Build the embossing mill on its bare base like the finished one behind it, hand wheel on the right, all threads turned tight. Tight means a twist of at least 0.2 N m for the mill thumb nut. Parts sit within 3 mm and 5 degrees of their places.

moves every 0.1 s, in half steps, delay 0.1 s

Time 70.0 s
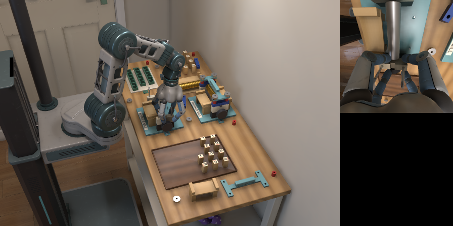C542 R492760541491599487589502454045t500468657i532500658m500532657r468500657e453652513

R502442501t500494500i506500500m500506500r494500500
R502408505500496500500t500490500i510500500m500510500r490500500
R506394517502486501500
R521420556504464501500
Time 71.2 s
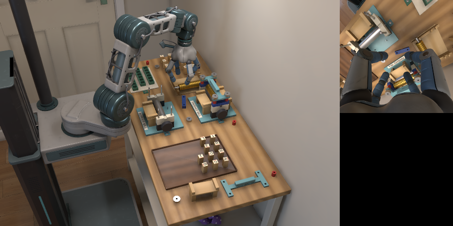C542 R510738583497600494588506548065t500458657i542500658m500542658r458500657e464656536

R545530608510426497500e546550579
R532564577507448499500
R517594543505472498500
R510592519503486497500
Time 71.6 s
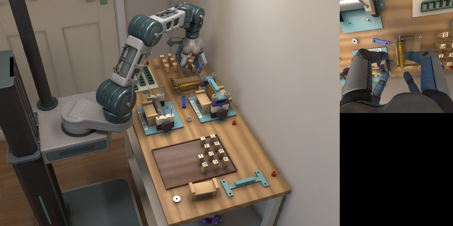C542 R518742603499600498556502583065t500458657i542500658m500542658r458500657e474665551

R504570510503492499500
R501546507501496498500
R503528503501498498500
R499512502
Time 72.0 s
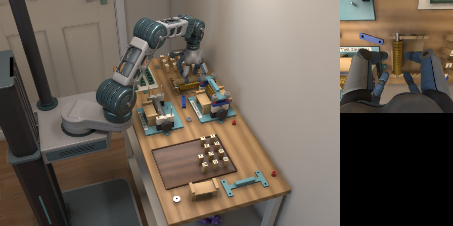C542 R521759608500600500547500588065t500458657i542500658m500542658r458500657e477671556

R500504500
hold
hold
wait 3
R501518503
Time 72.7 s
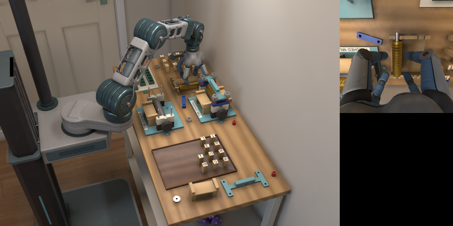C542 R521761608500600500547500588065t500458657i542500658m500542658r458500657e477671556

R501534503
R501542503
R500538500t500506500i494500500m500494500r506500500
R500526500t500512500i487500500m500488500r512500500
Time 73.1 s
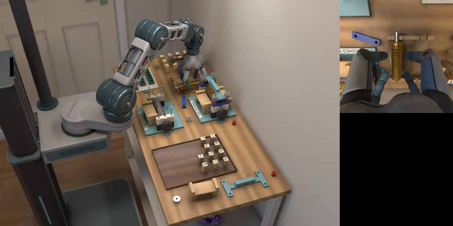C542 R521767609500600500547500588065t500458657i542500658m500542658r458500657e478673558

R500516500t500511500r512500500
R500508500t500506498i490500497m500490497r509500497
Rt500511495i480500491m500480491r519500492
Rt500519491i469500484m500469484r530500485
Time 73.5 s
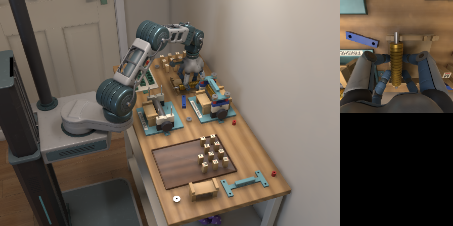C542 R521770609500600500547500588046t500468657i532500658m500533658r468500657e479675558

Rt500520491i469500483m500469484r530500484
Ri469500483m500469484r531500484
R500486500t500519491i469500483
R498460499
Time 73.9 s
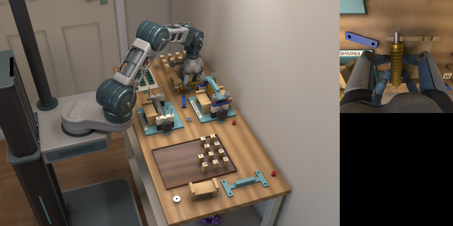C542 R521771609500600500547500588041t500470656i530500656m500530656r470500656e479675558

R497426497500502500500
R493394491500508500500
R487378480500520500500
R476378462500532500500e464454445
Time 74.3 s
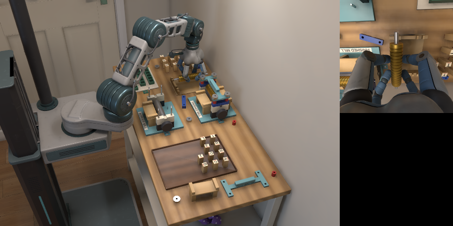C542 R520754607500600500550500586041t500470655i530500656m500530656r470500656e476669555

R459402441500550500500
R445436418500568500500
R434468402499582502500
R430490395501590503500
